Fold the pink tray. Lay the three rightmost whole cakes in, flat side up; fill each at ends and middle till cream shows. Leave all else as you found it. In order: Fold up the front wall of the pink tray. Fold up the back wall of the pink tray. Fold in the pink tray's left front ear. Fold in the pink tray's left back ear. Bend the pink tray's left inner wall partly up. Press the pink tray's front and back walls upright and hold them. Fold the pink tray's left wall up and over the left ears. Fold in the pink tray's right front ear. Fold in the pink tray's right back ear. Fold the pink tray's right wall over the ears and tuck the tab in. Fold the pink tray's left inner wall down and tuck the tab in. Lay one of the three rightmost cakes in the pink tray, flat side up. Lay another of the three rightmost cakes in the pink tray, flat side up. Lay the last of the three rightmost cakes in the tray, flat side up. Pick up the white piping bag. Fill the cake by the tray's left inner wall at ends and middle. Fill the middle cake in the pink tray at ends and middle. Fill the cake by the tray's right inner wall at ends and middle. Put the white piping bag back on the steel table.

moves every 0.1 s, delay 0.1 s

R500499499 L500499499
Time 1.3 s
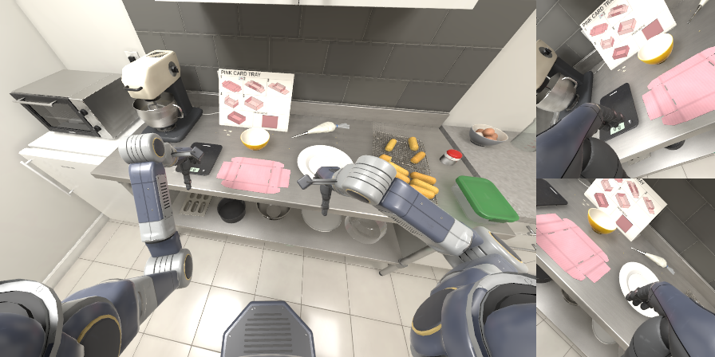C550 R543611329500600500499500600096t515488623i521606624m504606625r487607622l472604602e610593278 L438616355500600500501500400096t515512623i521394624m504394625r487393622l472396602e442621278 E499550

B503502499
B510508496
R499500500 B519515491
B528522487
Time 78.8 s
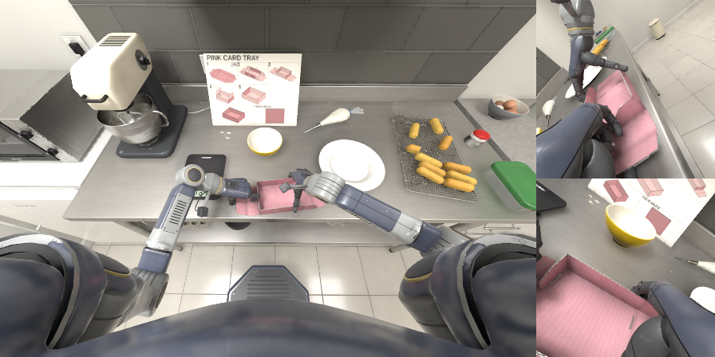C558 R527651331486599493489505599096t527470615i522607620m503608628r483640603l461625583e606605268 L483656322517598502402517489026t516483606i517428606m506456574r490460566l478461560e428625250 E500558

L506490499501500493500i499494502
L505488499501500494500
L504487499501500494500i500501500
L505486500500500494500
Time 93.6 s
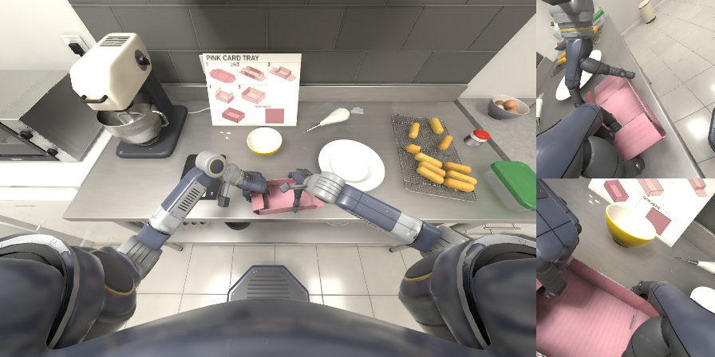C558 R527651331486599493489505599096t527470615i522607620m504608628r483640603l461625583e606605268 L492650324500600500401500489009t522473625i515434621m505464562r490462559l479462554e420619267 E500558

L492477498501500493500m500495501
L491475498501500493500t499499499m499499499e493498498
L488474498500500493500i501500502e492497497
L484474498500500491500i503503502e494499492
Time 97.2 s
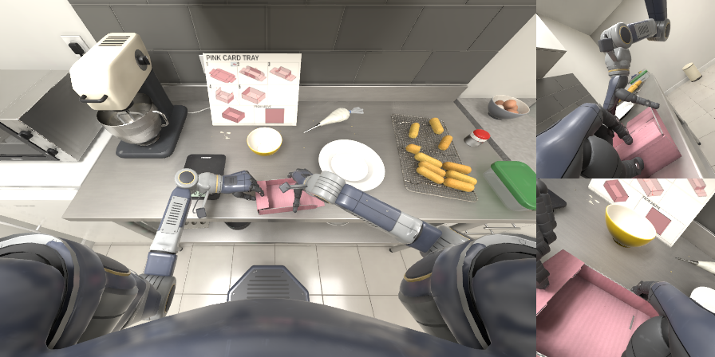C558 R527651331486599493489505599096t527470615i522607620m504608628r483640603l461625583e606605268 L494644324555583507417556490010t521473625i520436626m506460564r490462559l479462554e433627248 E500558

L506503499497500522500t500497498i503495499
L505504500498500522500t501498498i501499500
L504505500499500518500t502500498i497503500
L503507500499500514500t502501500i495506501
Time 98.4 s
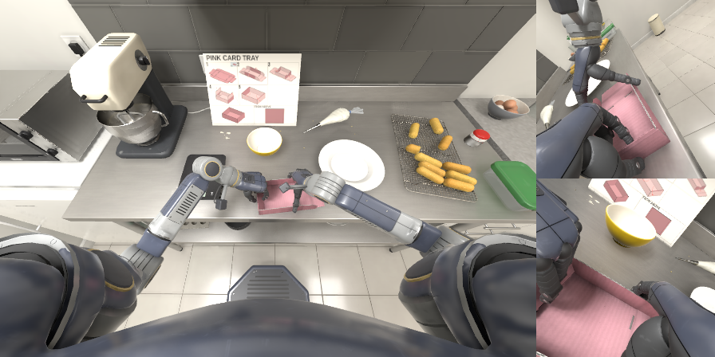C558 R527651331486599493489505599096t527470615i522607620m504608628r483640603l461625583e606605268 L495650324512599502401512488009t522473625i521437625m506460564r490462559l479462554e422621262 E500558

Li503494500
Li500498500
Li496503501
Li496506501
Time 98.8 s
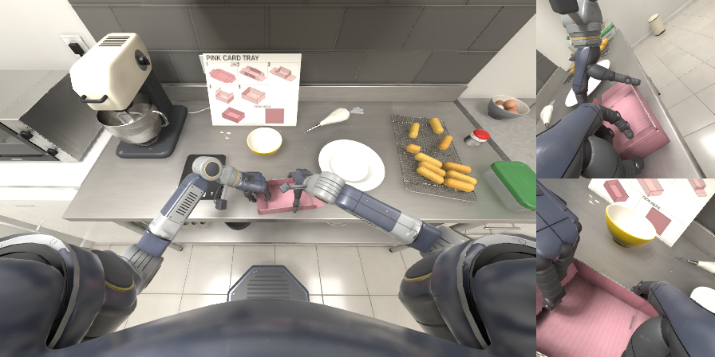C558 R527651331486599493489505599096t527470615i522607620m504608628r483640603l461625583e606605268 L495650324512599501401512488012t522472625i524430625m506460564r490462559l479462554e422621262 E500558

L499501500t494493499i492493500m500497511r500498507l500499506
L499502500500500502500i494492499
L499502500500500503500
L500502499499500505500t499491497i500518496m500498501r500499501l500499500
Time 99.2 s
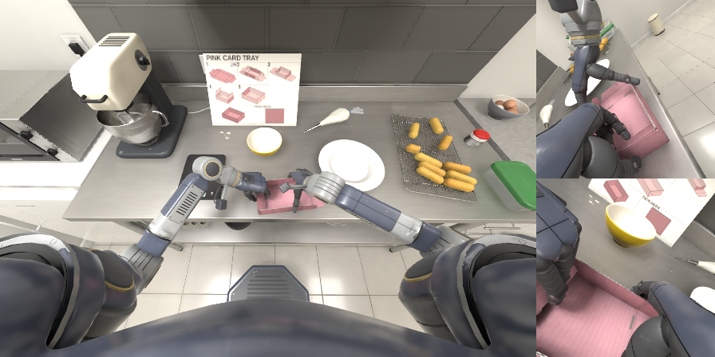C558 R527651331486599493489505599096t527470615i522607620m504608628r483640603l461625583e606605268 L495651325511599501401511488012t517469625i517426626m506458572r491461564l479461558e422621262 E500558

L500502500499500506500t502479492i504534491m501500497r500499498l500500498
L500502500500500505500t504468485i506541484r500500497l500500497
L500502499500500504500t504469484i504525489m500500497r500500497
L499501499500500503500t503468484m500500497r500500497l501500497
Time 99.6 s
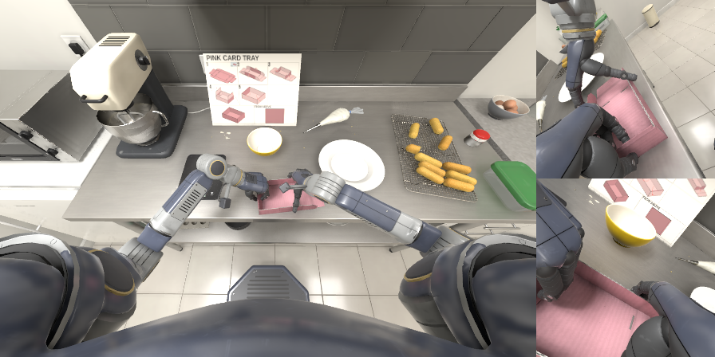C558 R527651331486599493489505599096t527470615i522607620m504608628r483640603l461625583e606605268 L495651325503600500401503488000t517464623i518443622m506457571r491460564l479461558e421620266 E500558

L499501499i504520491m500500497r500500497
L500501500500500500500i504521490m500500497r500500497l501499498
L502500500t504473486m500500497r499500497l500500498
hold
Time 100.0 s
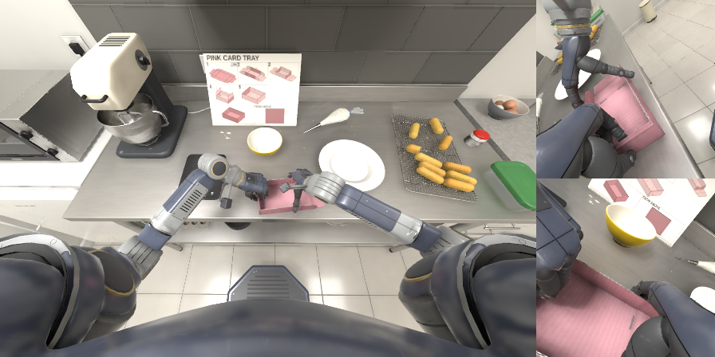C558 R527651331486599493489505599096t527470615i521607620m504608628r483640603l461625583e606605268 L494652324500600500401500489000t517459622i516444623m506456567r491460560l479461555e421620267 E500558

Lm500500497r500499498l500500498
hold
L502500499500500500500
L502501499m500499499r499499499l500499499
L502503499500500501500
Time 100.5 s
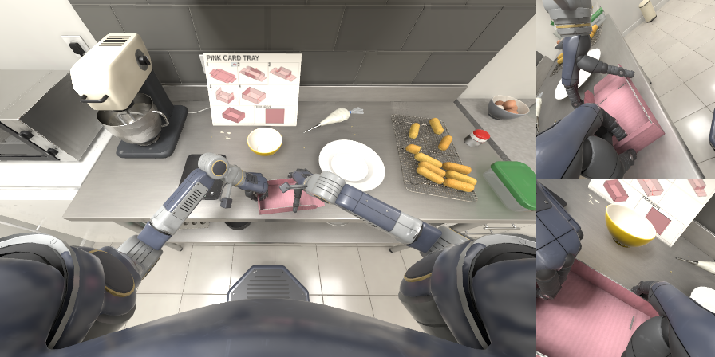C558 R527651331486599493489505599096t527470615i521607620m503608628r483640603l461625583e606605268 L494652325500600500401500488000t517459621i517444623m507456564r491459558l479460552e421619267 E500558

L502505499500500503500
L502506499499500506500r500499499l500499499
L503508499498500509500
L503510499498500510500
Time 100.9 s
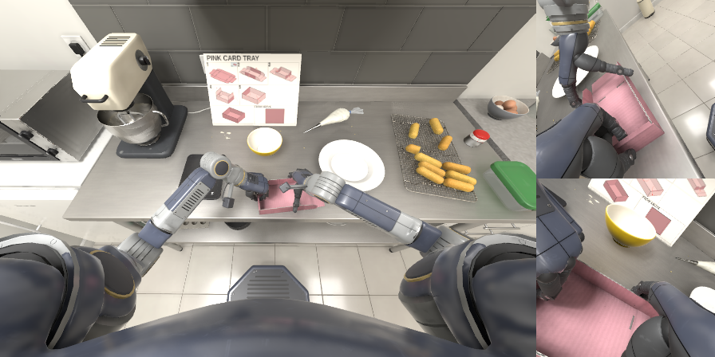C558 R527651331486599493489505599096t527470615i522607620m504608628r483640603l461625583e606605269 L494652325495600500401495488000t517459621i517444623m507455563r490458557l478459551e421619270 E500558

L503511499499500509500t502475487i503522489r500499499
L502512499499500510500
L502511499498500508500
hold
